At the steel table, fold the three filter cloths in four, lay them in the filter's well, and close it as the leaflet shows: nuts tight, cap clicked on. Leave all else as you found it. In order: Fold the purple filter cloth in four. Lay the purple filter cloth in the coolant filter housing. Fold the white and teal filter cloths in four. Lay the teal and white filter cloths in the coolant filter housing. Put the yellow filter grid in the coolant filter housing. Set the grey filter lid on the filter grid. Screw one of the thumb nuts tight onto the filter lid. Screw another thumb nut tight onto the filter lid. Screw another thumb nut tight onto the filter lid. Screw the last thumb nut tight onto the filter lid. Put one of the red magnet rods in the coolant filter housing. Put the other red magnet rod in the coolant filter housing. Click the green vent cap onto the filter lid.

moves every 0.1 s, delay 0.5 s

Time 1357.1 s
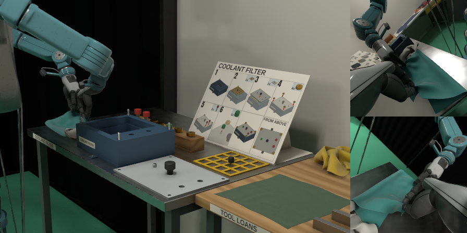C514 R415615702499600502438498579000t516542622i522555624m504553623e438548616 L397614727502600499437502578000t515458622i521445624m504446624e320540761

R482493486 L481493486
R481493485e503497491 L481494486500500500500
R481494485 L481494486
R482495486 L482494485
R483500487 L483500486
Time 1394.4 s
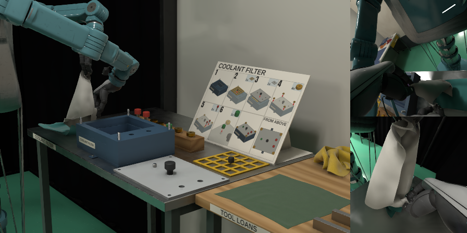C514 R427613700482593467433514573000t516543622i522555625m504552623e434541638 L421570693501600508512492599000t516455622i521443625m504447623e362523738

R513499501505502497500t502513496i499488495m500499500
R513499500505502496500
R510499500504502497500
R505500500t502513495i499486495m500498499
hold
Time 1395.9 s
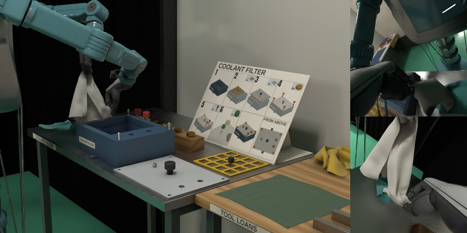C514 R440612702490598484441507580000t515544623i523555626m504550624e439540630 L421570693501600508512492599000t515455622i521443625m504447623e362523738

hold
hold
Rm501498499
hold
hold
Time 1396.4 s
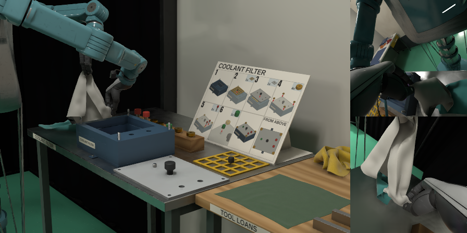C514 R440612702490598484441507580000t514545623i522555626m504550623e439540630 L421570693501600508512492599000t515455622i521443625m504447623e362523738

hold
hold
hold
hold
hold
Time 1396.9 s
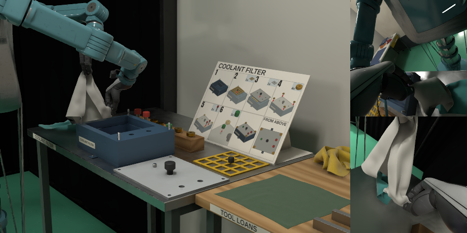C514 R440612702490598484441507580000t514545623i522555626m505549623e439540630 L421570693501600508512492599000t515455622i521443625m504447623e362523738

R499496500501505499500 L496500505501506499500
R498493499501510498500 L493500511502512499500
R497491498500512498500 L491500513503514498500
R497490498500512499500e510491483 L491500513503514498500
R497490498500511499500 L491500513503515499500
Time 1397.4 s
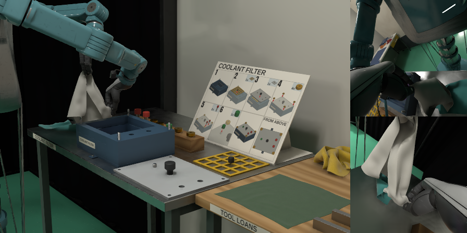C514 R440612702490598484441507580000t514545623i522555626m505549623e439540630 L421570693501600508512492599000t515455622i521443625m504447623e362523738

R497490498500511499500 L492499513503515499500
R497491498501512498500 L492499512502514498500
R497490498501512498500 L491500512502514498500
R496491498500511499500 L491500513503515499500
R497491499500511499500 L491500513503515499500e498493505
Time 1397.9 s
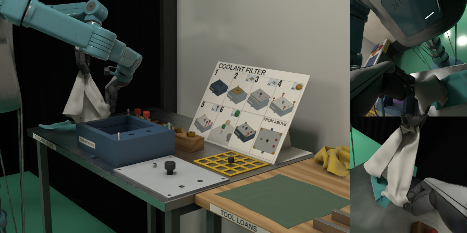C514 R439608701490599486455508589000t514545623i522555626m505549623e443538622 L418570698506599511530488595000t515455622i521443625m504447623e361522740

R497490499500511498500 L492500513503514499500
R497490498500512498500 L491500513503514498500
R497490499500512498500 L491500513503515498500
R497491498500512498500 L491500513503515499500
R497491498500511499500 L492500513503514499500
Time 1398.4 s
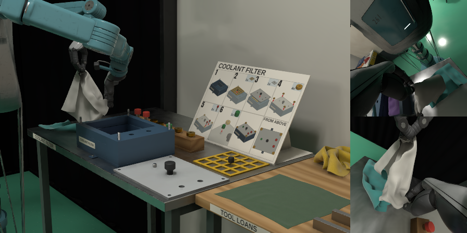C514 R438603700491599488474509596000t514545623i522555626m505549623e446534615 L413570704512598513554482582000t515455622i521443625m504447623e359521742

R497490498500511499500 L492500513502514499500
R497489499500512499500e502494498 L492501512502515498500e493492508
R497488500499513499500 L493502512501515497500e494486509
R497488500498513499500 L494502512500515497500
R496488500498512500500 L494503512500515497500
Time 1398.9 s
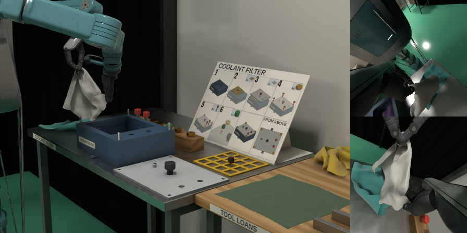C514 R436599700492599490494509599000t514545623i522555626m505549623e448530611 L409570711518597514572477566000t515455622i521443625m504447623e357519746

R496488500498512500500 L494503511501516497500
R497488499498512500500 L494503511501516497500
R497487499498512500500 L494502512500515497500
R497487500498512499500 L494502512500515497500
R497488500498513499500 L494503512501515497500
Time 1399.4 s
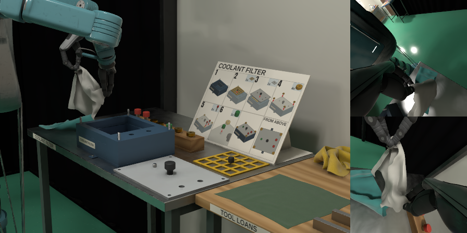C514 R435592699492599491519510598000t514545623i522555626m505549623e449528610 L405570718527596510587471541000t515455622i521443625m504447623e353515750

R497488499498513500500 L494503511501515497500
R497488499498512500500 L495503511500515497500
R497488500497512500500 L495503512500515497500
R497488500497512499500 L494503512501516497500
R496487500498512499500 L494502512501516497500
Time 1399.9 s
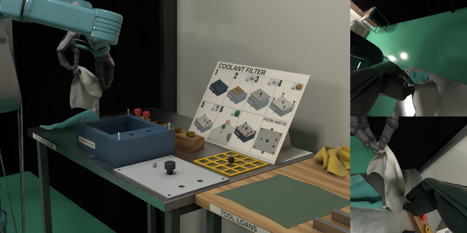C514 R433586699490599490540513591000t514545623i522555626m505549623e449526612 L402572724534594502593466514000t515455622i521443625m504447623e348515754

R496487499498512500500e500492510 L494502512500515497500e487495508
R497488499498512500500e500491510 L495502511500514498500
R499493500 L497501507500509498500
hold
R500500500500501500500
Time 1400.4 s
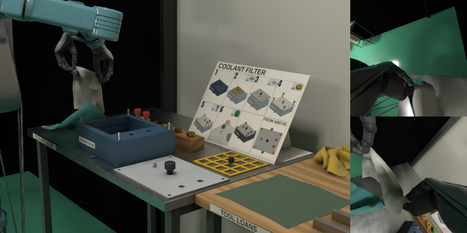C514 R431579698489599488560516578000t514545623i522555626m505549623e449524616 L399573729539592493591461487000t515455622i521443625m504447623e342515759

hold
hold
R500500500
hold
hold
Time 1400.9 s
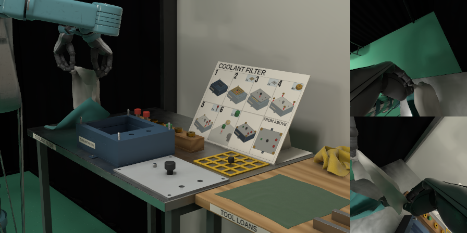C514 R430575698487598488571517568000t514544623i522555626m505549623e449522620 L397574734540590485585457470000t515455622i521443625m504447623e337514762

hold
hold
hold
hold
hold
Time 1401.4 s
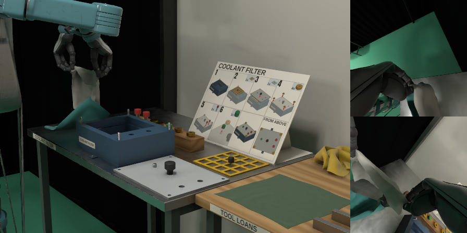C514 R430575698487598488572517567000t514544623i522555626m505549623e449522620 L397574733540590485585457470000t515455622i521443625m504447623e337514762

hold
hold
hold
R498504492500499500500 L495503490500498500500
R496508484500498500500 L491506479500495500500
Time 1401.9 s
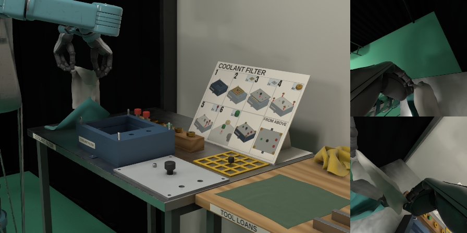C514 R430575698487598488572517567000t514544623i522555626m505549623e449522620 L397574733540590485585457470000t515455622i521443625m504447623e337514762

R494510480500498500500 L489507474500494500500
R494509480500498500500 L489507474500494500500
R495510480 L489507475500494501500
R495510480499498500500 L489506475500494501500
R495510480 L489506474500494500500
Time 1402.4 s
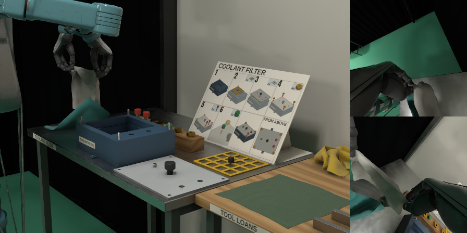C514 R430575697487598488571517568000t514544623i522555626m505549623e449522619 L396574732540590486586457471000t515455622i521443625m504447623e337514762

R494509481500498500500 L489507475500495500500
R493510483500498500500 L489509478500495501500
R492512484500497500500 L489510481500495502500
R491513485500496500500 L490511482499495502500
R491512485500496500500 L490511482499496502500
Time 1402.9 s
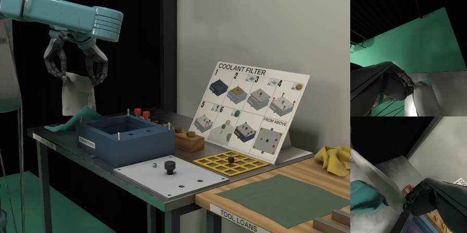C514 R427581686488598488569518570000t514545623i522555626m505549623e450525610 L391578718541591491588458481000t515455622i521443625m504447623e340518759

R491512486500497500500 L489511482500496502500
R491512486500497500500e499502489 L490510483500495502500
R491512485500496501500 L490511483500495502500
R492511486500497500500 L490510484500496502500
R495508491500498500500 L494507489
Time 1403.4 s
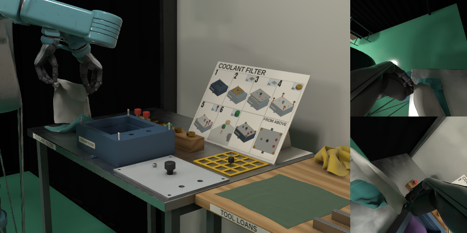C514 R423586677489599487565517574000t514545623i522555626m505549623e450528602 L385583707541591495591459489000t515455622i521443625m504447623e343523756

L498502496500499500500
hold
hold
hold
hold
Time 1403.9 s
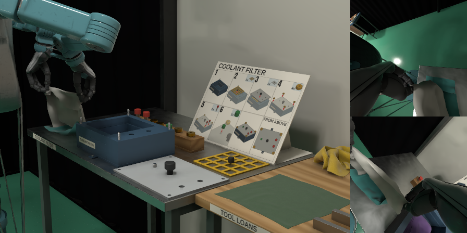C514 R419593669489599487561517578000t514545623i522555626m505549623e449530595 L380589698538593498593462497000t515455622i521443625m504447623e347528752

hold
R501501501500501500500 L507497506500500501500
R501501502 L513493512
R502501503500502500500 L516492514500500501500
R502502503 L515492514500500502500
R502502503500502500500 L515492513
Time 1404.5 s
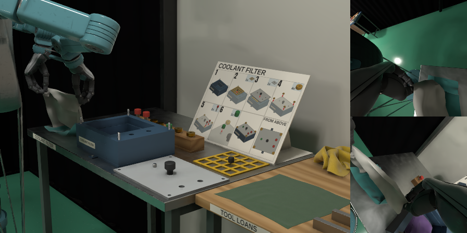C514 R418593668489599487560517578000t514545623i522555626m505549623e449530595 L379589697538593498593462498000t515455622i521443625m504447623e347529752

R502502503 L516493513501500501500
R502501503500502500500 L517496514501501501500
R501501503500503500500 L519499514500501502500
R501501503500503500500 L520500514500501502500e507493496
R502502503500503500500 L520501514500502501500
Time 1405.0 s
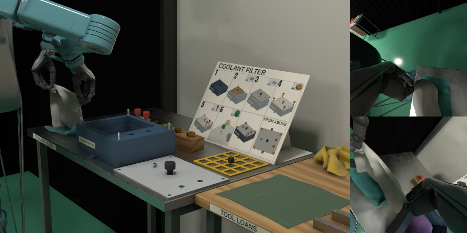C514 R419594670489599487562517577000t514545623i522555626m505549623e448531596 L385586702536593498593464498000t515455622i521443625m504447623e347526752

R502502502500503500500 L520501514501502501500
R502502502500503500500 L518501513
L511500508500501500500
hold
hold
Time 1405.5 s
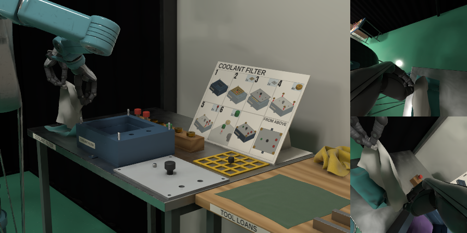C514 R420595671488598487565517574000t514545623i522555626m505549623e448532597 L394584710532595498595468496000t515455622i521443625m504447623e350523751

hold
hold
hold
hold
hold
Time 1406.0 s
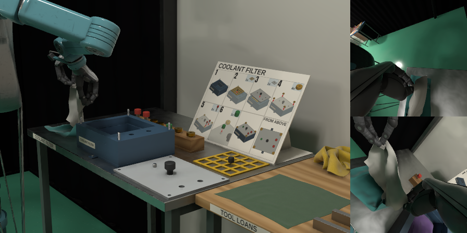C514 R421595672488598488568517571000t514545623i522555626m505549623e448533598 L401585715531595497595469494000t515455622i521443625m504447623e353522749

hold
hold
R499502500500501500500 L497503499
R497505499500502500500 L494506497
R496506499500502500500 L492508496
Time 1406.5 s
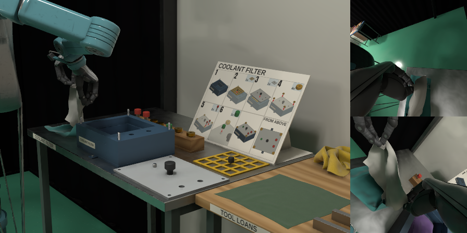C514 R420595672488598488568517571000t514545623i522555626m505549623e448533598 L401585715531595497595468494000t515455622i521443625m504447623e352522749

R496506499500502500500 L491508496
R495505498500502500500 L487506493
R493505496500502500500 L481504490500499501500
R492504496 L478503488
R491505496500501500500 L477504488500498500500
R490506495499501501500 L478506488
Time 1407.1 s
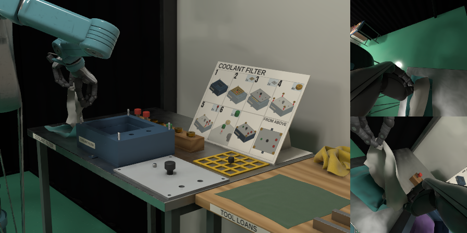C514 R419597672488598488569517570000t514545623i522555626m505549623e448534599 L399587714531595497595468494000t515455622i521443625m504447623e352523750

R488507494498501501500 L479508489
R487507493498501502500e498505504 L479509490500499501500
R486507494499501502500e498505504 L479510490e495506502
R487508494499502502500 L480512490e495506502
R486510493498502502500 L480514490
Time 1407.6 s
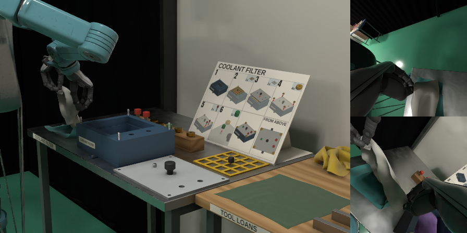C514 R415600670487598488572518568000t514545623i522555626m505549623e446537599 L388590708531595498595468496000t515455622i521443625m504447623e348526752

R485510493 L480516490
R485511493498501501500 L481516490
R486512493498501502500 L483517491
R487514493498501502500 L485519492
R488514494499501502500 L486521493
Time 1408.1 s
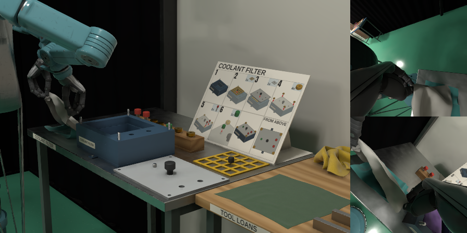C514 R408604666483598486573522565000t514545623i522555626m505549623e445540601 L377595702531595499595469497000t515455622i521443625m504447623e345529753

R488514494499501502500 L487520493
R489515494499501502500 L488521494
R490515494499501502500 L490521495
R490516494498501502500e495506502 L491521496
R491515495498501501500 L492520496
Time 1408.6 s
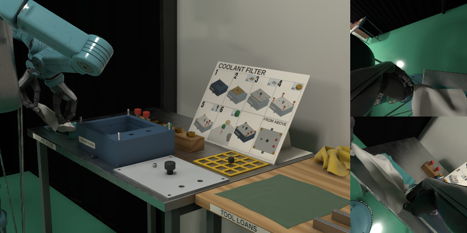C514 R401610663481597483573526563000t514545623i522555626m505549623e442546602 L369604698531595499595469497000t515455622i521443625m504447623e342536752

R494513497499502501500 L494517497
R496510498 L497514498
R497509498 L498512499
R497509498500501500500 L497511500
R498505499
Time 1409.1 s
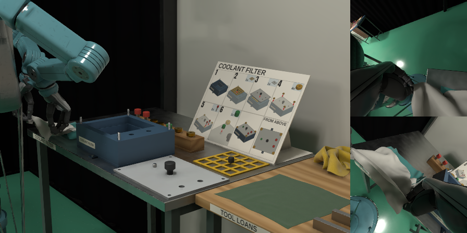C514 R395619659477595481573530561000t514545623i522555626m505549623e439551601 L362616695531595499595469497000t515455622i521443625m504447623e340543750

hold
R500500500 L500500500
hold
hold
hold
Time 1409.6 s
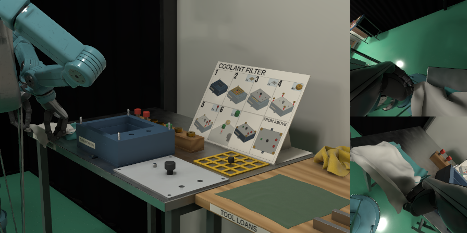C514 R393624658476595480574531559000t514545623i522555626m505549623e436554601 L361623694531595499595469497000t515455622i521443625m504447623e338547748

hold
Lt502490496
R499500499t503508497i498489496m500501500 L499500500t502495498i500508497m500499500
Rt502498500i499498498m499506501 Lt501504501i500502499m500496501
R499500499t501493501i499500499m499507502 L498500500500499500500t500511502i500498500m500494502
R499500499t502486502i500507499m499511502 L498500500t500514503i500495501m500492502
R498500499t502491502i500503500m500506502 L498500501i500495501m500496501
Rt501490501i500508500m500508500 Lt500509501i500494500m500494500
R499500499t500498500i500502500m500502500 L499500500t500503500i500498500m500498500
R499500499t499494500i500507500m500507500 L498500500t500505500i500495500m500494500
R499500499t500499500i500502500m500502500 Lt500501500i500498500m500498500
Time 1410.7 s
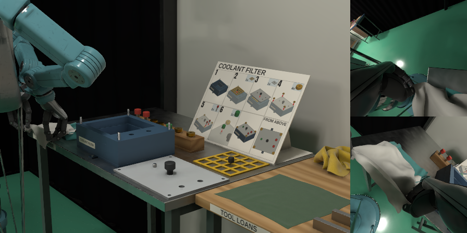C514 R392624658476595481574531559000t514540623i521556625m504555625e436554601 L360623694531595499595469498003t515461623i521442625m504442624e338547748

R498500499t500494500i500507500m500507500 L498500500t500506500i500494500m500494500
Rt500498500i500501500m500501500 Lt500502500i500498500m500498500
R499500499t500493500i500506500m500506500 L498500500t500507500i500494500m500494500
R499500499t500498500i500501500m500501500 Lt500502500i500498500m500498500
R499500499t500493500i500507500m500507500 L498501500t500507500i500493500m500493500
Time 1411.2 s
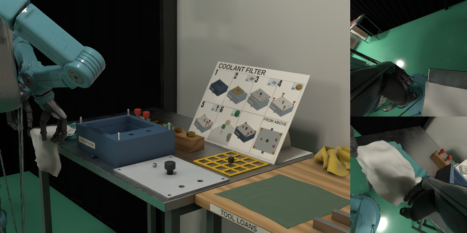C514 R392624657476595481575531559017t515531625i521563625m504563625e436554601 L359623694531595499595469498019t515471624i521436625m504436625e337547748

R499499499t500499500i500501500m500501500 L498500500t500502500i500498500m500498500
R500494497t500494500i500506500m500506500 L498494501t500505500i500495500m500495500
R502489496t500498500i500501500m500501500 L498488502t501502500i500499500m500499500
R504486496t500495500i500505500m500505500 L497486503t501504500i500496500m500496500
R504485496 L498485503
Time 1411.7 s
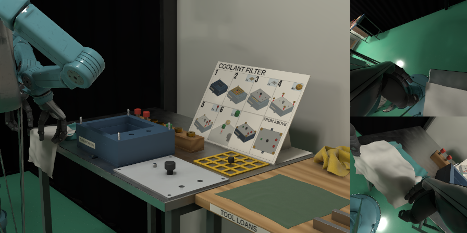C514 R391624656476595481574531559031t515524625i521570625m504570625e435555601 L358623694531595499595469498033t515477624i521429625m504429625e337547749

R505481498501497499500e508489499 L500481504500497501500t500502500i500498500m500498500
R507477501502494498500e510486501 L502477506500493503500
R507475502502493497500e510486500 L504476508500490504500
R506477502502494497500e508488500 L504477507500491504500
R503485501501496498500 L503486504500495502500
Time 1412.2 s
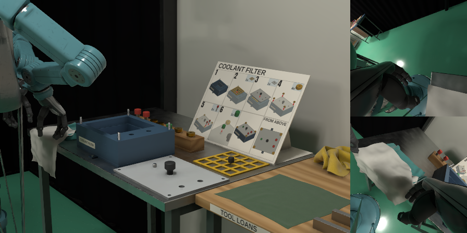C514 R392619655476595481575531559042t515518625i521575625m504575625e437553599 L357618695531595499595469498043t515482624i521424625m504424625e336545750

R501495501
hold
L500500501
hold
L500500500
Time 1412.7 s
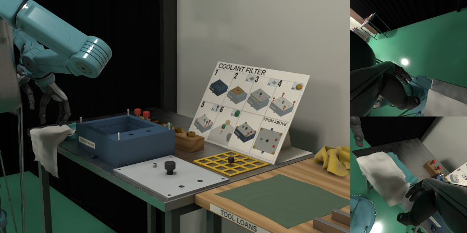C514 R395608655481597482570526567045t515517625i521577625m504577625e441547599 L358607698526597502596474510045t515483624i521423625m504423625e335540754

hold
hold
R500499503501496500500t500501500i500499500m500499500 L503499502499492501500t500499500i500501500m500501500
R500499504501495500500 L506499504499486502500
L505499504499489501500
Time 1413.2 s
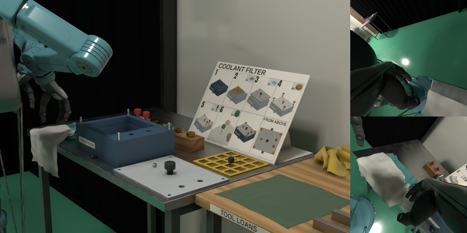C514 R395607655482597482569526567045t515517625i521577625m504577625e442546599 L358606698526597502596474510045t515483624i521423625m504423625e335539755

L502500501
hold
hold
R504500507501497499500t500501500 L503500503499493501500
R509500514501493499500t500502500i500498500m500498500 L507499505499486502500t500495500i500503500m500501500
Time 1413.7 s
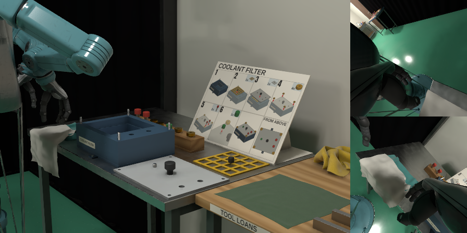C514 R395607656482597482566525571044t515517625i521577625m504576625e442546599 L359606700524597505594476522044t515483624i521423625m504423625e334539755

R511499517502491499500t500504500i500497500 L509499506499483502500t500498500i500502500m500502500
R510499516502491499500t500502500i500498500m500498500 L508499506499482502500t500495500i500503500
R510499516502491498500t500504500i500498500 L508499506499482502500t499500500
R509500516502490498500t500508498i500495499m500497499 L508499506498483502500t500497500i500503500
R507501514502489499500t500502500i500499500m500499500 L509499506498483502500t500492498i500506499m500503499
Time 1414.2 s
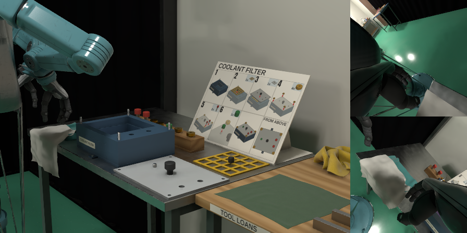C514 R396607658484597482564524573043t515518625i521576625m504576625e442545599 L360606700523597506592477531044t515482624i521424625m504424625e333539756

R503502512502487499500t500505499i500496500m500497500e504491505 L509499506499483502500t500500499i500501500m500501500
R501502512503486499500t500498500i500501500m501500500 L508499506499483502500t500497500i500502500m500502500
R500502512503486499500t500499500i500499500m500498500 L509499506499483502500t500503501i500499501
R500502512503486499500 L508500507499482502500t500500501i500501500m500500501
R501502511503486500500i500498500m500498500 L509499506498482502500t500494499i500505499m500502500
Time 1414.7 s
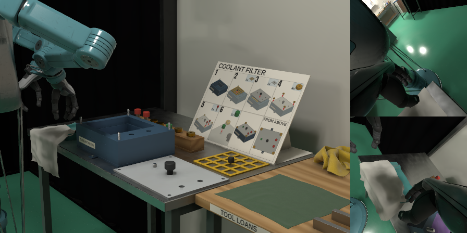C514 R402607667490598483551520584033t515525624i521571625m504573625e444541602 L365606704516598509578481559036t515478624i521428625m504425625e329539758

R501502511503486500500t500502500i500499500m500499500 L509499506498483502500t499500500i500501500m500501500
R501502512503487499500t501507499i500496499m500498499 L508499506499483501500t500496499i500503499m500502499
R500502512503486499500t501500500i500500501m500499500 L507502505499483501500t500502500i500499500m500502500e493499503
R500502511503486499500t500504500i500497500m500498500 L507505504498483500500t500499500i500501500m500501500e492500503
R500503509503487500500t499499501i500500501m500499501 L508506503497483500500t501494499i500503500m500502500
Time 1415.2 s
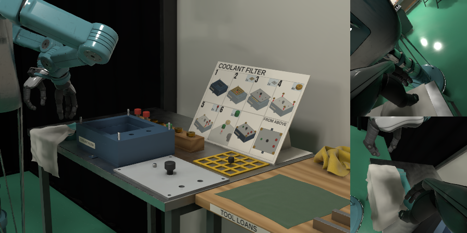C514 R402608674495599485528515595032t515524624i521571625m504571625e446538604 L369605707509599512556485582032t515476624i521430625m504427625e326539759

R500504507502487501500t500501500i500498499 L508506503497483500500t500499500i500502500m500504500
R500505505502487501500t500506499i500494499m500497500 L508506503498483499500t500498500m500501500
R499505505502487501500t500499500i500499500m500499500e503491506 L507507503498482499500t500495499i500503499m500503499
R499505506503487500500t500503500i500498500m500498500e503490508 L507506503497482500500t500500501i500500501m500503501
R500504506503487500500t500499501i500500501m500498500e502491509 L507506503497483500500t500499500i500501500m500501500
